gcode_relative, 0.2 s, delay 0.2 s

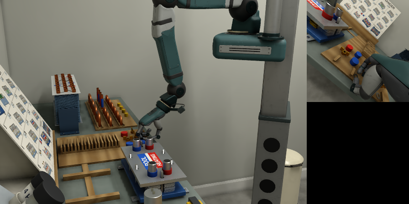R 362 283 -1, 1 7 -100, 79 61 5, 7, tips 17 31 106, 18 62 108, 6 44 74. Base. Camera -93 1444 526, 34 -90 -28, -94 -35 0

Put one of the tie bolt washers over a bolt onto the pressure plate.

G91 G1 X0.1 Y0.5 Z-1.1 A0.0 B0.0 C0.0 S1.5
M100 (thumb) -0.1 -3.4 -0.4
M100 (index) 0.3 1.2 -0.6
